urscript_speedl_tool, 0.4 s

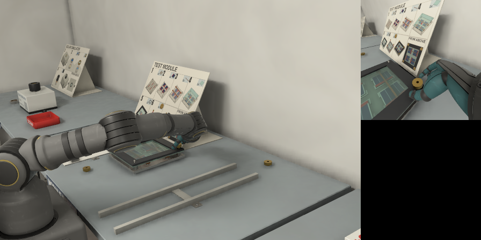R -46 514 1342, -58 71 40, 57 1 82, 27, tips 12 13 104, 12 68 106, 5 37 56. Base. Camera 565, -2 30 95, 100 8 0

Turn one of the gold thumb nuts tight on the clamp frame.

speedl(in_tool([0.000, 0.000, 0.000, 0.00, 0.00, 0.00]), a=5)
rq_move(137)
set_thumb([0.000, -0.005, 0.000])
set_index([0.000, 0.000, 0.000])
set_middle([0.000, -0.003, 0.010])
set_base([0.000, 0.000, 0.000])
